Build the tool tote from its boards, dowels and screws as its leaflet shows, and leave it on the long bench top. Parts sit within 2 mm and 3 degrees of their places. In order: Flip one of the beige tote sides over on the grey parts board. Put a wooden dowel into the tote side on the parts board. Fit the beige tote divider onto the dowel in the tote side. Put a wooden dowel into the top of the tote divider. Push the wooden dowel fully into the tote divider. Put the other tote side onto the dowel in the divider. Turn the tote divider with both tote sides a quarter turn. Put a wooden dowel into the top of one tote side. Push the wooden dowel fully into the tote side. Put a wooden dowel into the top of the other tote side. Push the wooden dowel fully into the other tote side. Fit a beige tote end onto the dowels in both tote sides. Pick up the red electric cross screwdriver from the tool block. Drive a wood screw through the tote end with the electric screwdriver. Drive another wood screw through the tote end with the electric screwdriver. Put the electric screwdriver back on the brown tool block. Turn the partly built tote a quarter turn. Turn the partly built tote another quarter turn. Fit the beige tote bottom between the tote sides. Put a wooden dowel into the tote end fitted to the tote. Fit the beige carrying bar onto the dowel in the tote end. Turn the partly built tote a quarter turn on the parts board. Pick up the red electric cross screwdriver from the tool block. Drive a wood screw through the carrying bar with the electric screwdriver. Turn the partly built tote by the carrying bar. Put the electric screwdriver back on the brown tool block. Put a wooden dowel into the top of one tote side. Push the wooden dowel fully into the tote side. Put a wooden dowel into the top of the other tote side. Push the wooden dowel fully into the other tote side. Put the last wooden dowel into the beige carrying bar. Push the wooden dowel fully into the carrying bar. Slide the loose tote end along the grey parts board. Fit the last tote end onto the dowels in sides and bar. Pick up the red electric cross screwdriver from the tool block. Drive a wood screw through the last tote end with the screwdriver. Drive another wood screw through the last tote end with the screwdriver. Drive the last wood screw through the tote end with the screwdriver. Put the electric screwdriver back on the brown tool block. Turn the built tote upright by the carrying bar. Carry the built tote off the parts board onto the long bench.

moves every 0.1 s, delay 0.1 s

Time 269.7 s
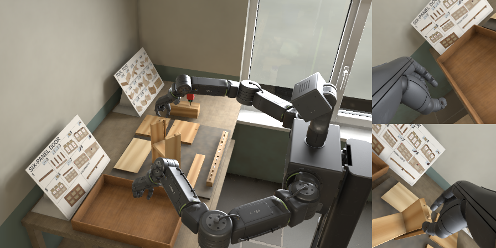C535 R475748615500600500404500529014t513521604i513558605m505536562r492534556l482533550e573713610 L462756493500600499596499471014t513479604i513442606m505464563r491466556l482467550e522714420

B498509500
B498510500
B498511500
B498511500
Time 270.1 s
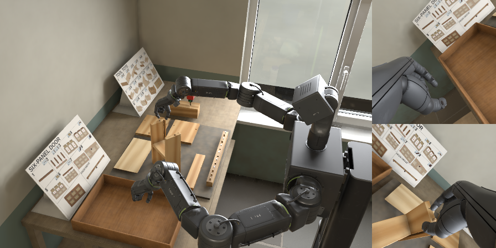C535 R475748610500600500404500529014t513521604i513558605m505536562r492534556l482533550e573713607 L462756489500600499596499471014t513479604i513442606m505464563r491466556l482467550e522714416

B497511500
B497511500
B498511499
B498511500
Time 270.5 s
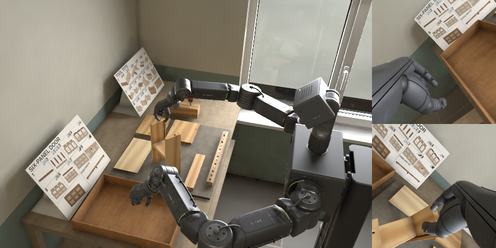C535 R475748606500600500404500529014t513521604i513558605m505536562r492534556l482533550e572713602 L462756485500600499596499471014t513479604i513442606m505464563r491466556l482467550e522714411

B498511500
B497511500
B498510500
B498510500
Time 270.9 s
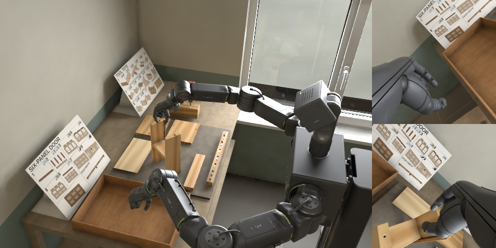C535 R474748601500600500404500529014t513521604i513558605m505536562r492534556l482533550e572713597 L461756480500600499596499471014t513479604i513442606m505464563r491466556l482467550e521714407

B498510500
B498509499
B498508500
B498508500
